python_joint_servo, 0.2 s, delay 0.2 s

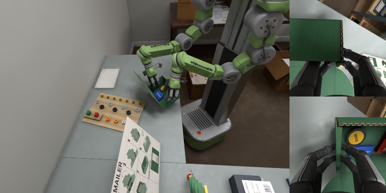R joints -3 -11 61 51 70 -139 -28, 466 -111 68, -16 27 -95, 6 96 26, 3, tips 19 -10 146, 18 9 146, -18 8 146, -18 -11 146. L joints -26 -20 47 90 117 127 59, 475 92 116, 35 17 -92, 7 98 20, 3, tips 19 10 146, 18 -9 146, -18 -9 146, -18 10 146. Torso joints 708. Base. Camera 819 651 852, -22 -64 -73, -91 40 -8
right.servo_j([-0.044, -0.199, 1.061, 0.893, 1.226, -2.430, -0.484])
right.gripper.move(0.003)
right.move_thumb(0.019, -0.010, 0.146)
right.move_index(0.018, 0.009, 0.146)
right.move_middle(-0.018, 0.008, 0.146)
right.move_ring(-0.018, -0.011, 0.146)
left.servo_j([-0.455, -0.350, 0.818, 1.572, 2.036, 2.215, 1.030])
left.gripper.move(0.003)
left.move_thumb(0.019, 0.010, 0.146)
left.move_index(0.018, -0.009, 0.146)
left.move_middle(-0.018, -0.009, 0.146)
left.move_ring(-0.018, 0.010, 0.146)
torso.move(0.708)
base.move(0.000, 0.000, 0.000)

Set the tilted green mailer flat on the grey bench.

right.servo_j([0.073, -0.331, 0.967, 1.139, 1.284, -2.256, -0.673])
right.gripper.move(0.000)
right.move_thumb(0.019, 0.010, 0.134)
right.move_index(0.018, -0.021, 0.129)
right.move_middle(-0.018, -0.024, 0.126)
right.move_ring(-0.018, 0.020, 0.129)
left.servo_j([-0.643, -0.408, 0.895, 1.551, 1.786, 2.199, 1.061])
left.gripper.move(0.000)
left.move_thumb(0.019, -0.010, 0.134)
left.move_index(0.018, 0.021, 0.127)
left.move_middle(-0.018, 0.021, 0.128)
left.move_ring(-0.018, -0.021, 0.128)
